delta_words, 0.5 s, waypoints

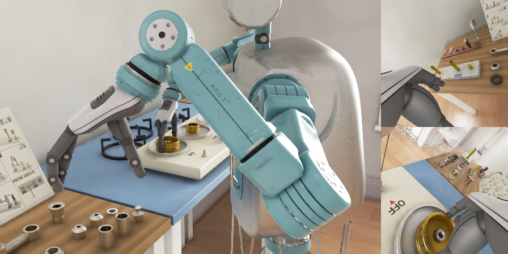R -85 551 1453, 0 100 -1, -47 0 -88, 53, tips 14 1 124, 15 92 126, 6 45 63. L -137 286 619, 0 100 0, 97 0 24, 96, tips 15 12 123, 21 -106 124, 4 -106 125. Base. Camera 628, -1 33 95, 100 2 0

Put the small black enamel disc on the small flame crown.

R right 0 open 7t501495500i500505500m500499509 L right 0 B500500500
